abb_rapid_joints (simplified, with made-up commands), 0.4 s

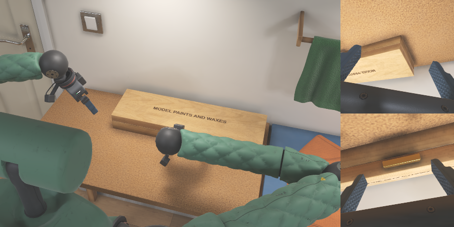R joints 85 51 -96 137 -151 85 -88, 671 -141 888, 78 0 -63, 0 100 0, 103. L joints 101 62 -89 132 88 -76 37, 622 202 1004, 31 -22 -93, 57 82 0, 110. Torso joints 551. Base. Camera -289 -382 1882, 71 21 -67, 29 -96 0
T_ROB_R: MoveAbsJ [85.2,50.5,-95.9,137.3,-151.0,85.4,-88.1], v10, fine, tool0;
T_ROB_R: g_MoveTo 103.4;
T_ROB_L: MoveAbsJ [101.1,62.2,-89.0,132.5,87.6,-76.4,36.9], v10, fine, tool0;
T_ROB_L: g_MoveTo 109.6;
Set_torso [551.2];
Set_base [0.0,0.0,0.0];

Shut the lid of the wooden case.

T_ROB_R: MoveAbsJ [90.8,56.4,-90.9,139.1,-130.0,85.1,-95.1], v200, fine, tool0;
T_ROB_R: g_MoveTo 107.4;
T_ROB_L: MoveAbsJ [101.1,62.2,-89.1,132.4,87.6,-76.4,36.9], v10, fine, tool0;
T_ROB_L: g_MoveTo 110.0;
